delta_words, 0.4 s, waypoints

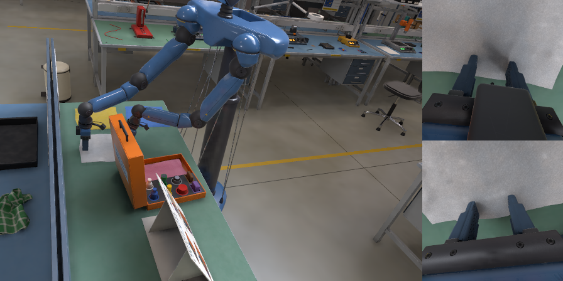R -471 1154 1465, -3 100 -1, 31 0 -95, 49. L -280 1154 1526, -29 95 -10, -31 0 95, 49. Base. Camera 1978, 11 56 82, 98 -18 0

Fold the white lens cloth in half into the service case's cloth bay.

R left 2 down 12 near 1 tipaway 0 L left 3 down 10 near 2 tipaway 0 B500500500
